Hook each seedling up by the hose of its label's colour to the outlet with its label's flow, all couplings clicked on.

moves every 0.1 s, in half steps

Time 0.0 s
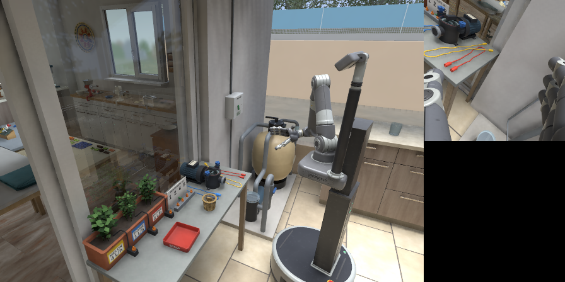C524 R620687677404526507497463593152t500408676i530590678m500590678r470590678e675575645

hold
Ri500503499r500503499
Ri500513494r500513494
Ri500520490r500520490
Ri500527483r500527483
Ri500521485r500521485
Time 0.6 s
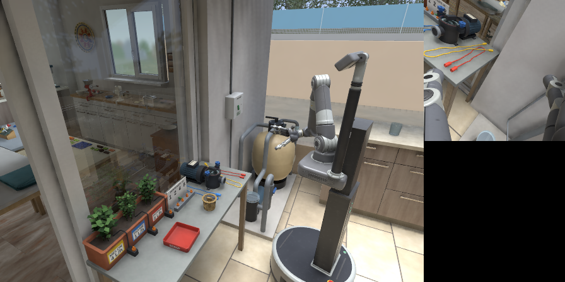C524 R620687677404526507497463593152t500407676i530615665m500590678r470615665e675575645

Ri500513490r500513490
Ri500507494r500507494
hold
Ri500501499r500501499
R500494500
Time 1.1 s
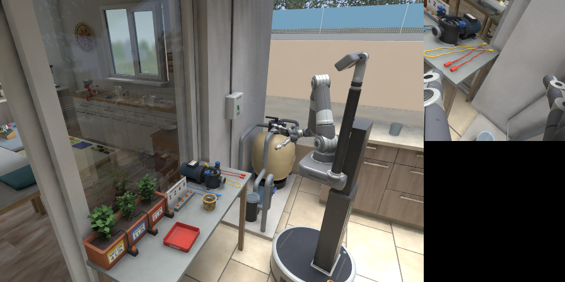C524 R620687677404526507497463593152t500407676i530625657m500590678r470625657e675575645

R500482500e500482500
R500466500e499466504
R500454500e499456498
R500448500e502452487
R499454498e502456493
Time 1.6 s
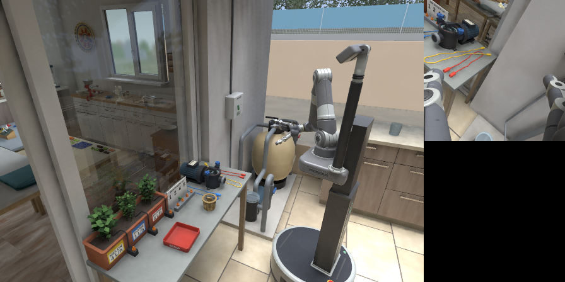C524 R620676677404526507497463593152t500407676i530625657m500590678r470625657e675566643

R500458500e500460500
R501462502e499462503
R500464500e499462504
R499472498e499468515
R500486500e499482515
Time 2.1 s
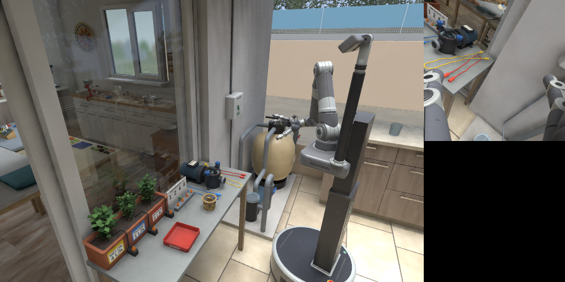C524 R620667677404526507497463593152t500407676i530625657m500590678r470625657e675555644

hold
hold
hold
hold
R497502509501498497500t500503500m500497500
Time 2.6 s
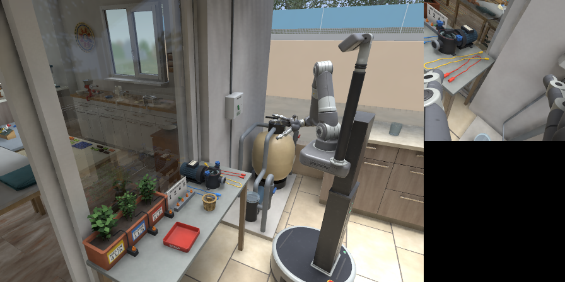C524 R620667678404526507497463593152t500408676i530625657m500590678r470625657e675555645

R494508521504494494500t500512500m500489500
R491516535507490489500m500489500
R488524551511486482500t500510499m500490499
R486530560517482475500t500508499m500490499
R486530560523480469500t500507500m500489500
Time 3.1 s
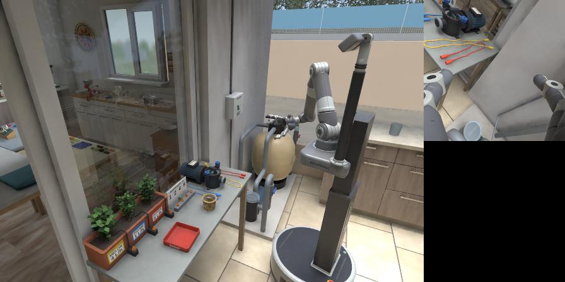C524 R617673690409541498477455586126t500423676i530625657m500572678r470625657e670557648

R489524548530480464500t500507500m500488500
R492516532534482463500t500507500m500488500
R496508518537482460500t500507500m500488500
R498506511538480457500t500508500m500495500
R499506509536478456500t500508499m500495500
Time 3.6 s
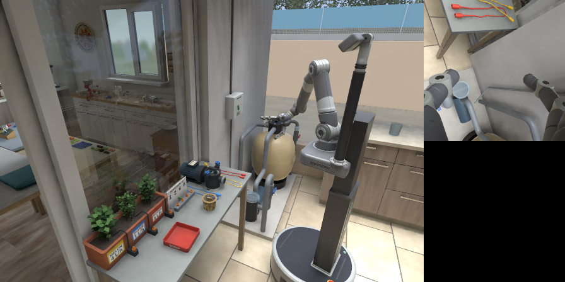C524 R616678697430572500443445561101t500433676i530625657m500557678r470625657e665552637

R499506509533476455500t500509499
R497506509531474456500t500509500
R497506509530472456500t500508501i500497502m500483499r500497502
R499508509528470457500t500500501i500500499m500499500r500500499
R502510506528468457500t500501500i500501499r500501499
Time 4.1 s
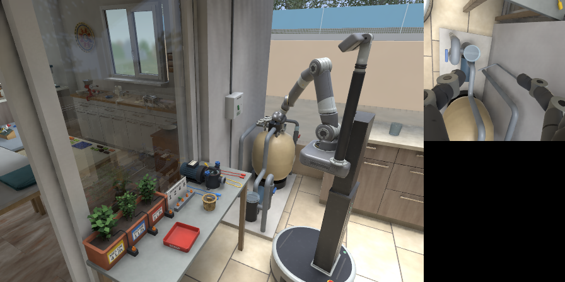C524 R616681700463592510411462527084t500442677i530623658m500549678r470623658e662548625

R504510501529468461500t500502499
R509510495532466464500
R513512489533466468500
R516512486533468472500
R516512486530472477500
